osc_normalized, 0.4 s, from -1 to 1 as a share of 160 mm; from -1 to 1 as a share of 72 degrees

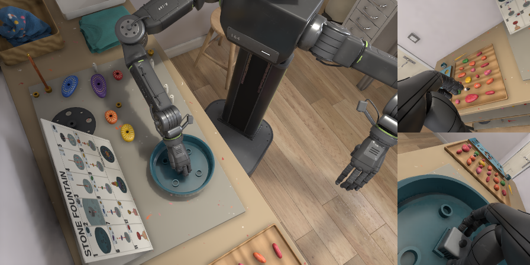R 524 7 46, 1 0 -100, 51 86 1, 44, tips 12 11 104, 20 67 106, 5 67 106, -9 35 48, -18 35 44. L 378 425 324, 0 0 -100, -100 0 0, 81, tips 13 10 103, 18 -89 104, 3 -90 105, -11 -90 102, -24 -88 86. Base. Camera 884 227 1068, -43 -21 -88, -55 83 7

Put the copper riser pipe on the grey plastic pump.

[-0.003, -0.003, 0.054, -0.001, 0.001, -0.007, -0.17, 0.006, 0.009, 0.000, 0.000, -0.007, 0.000, 0.000, 0.000, 0.000, 0.000, -0.004, 0.025, 0.003, -0.006, 0.010, 0.000, 0.000, 0.000, 0.000, 0.000, 0.000, -1.00, 0.000, 0.000, 0.000, 0.000, 0.000, 0.000, 0.000, 0.000, 0.000, 0.000, 0.000, 0.000, 0.000, 0.000, 0.000, 0.000, 0.000, 0.000]
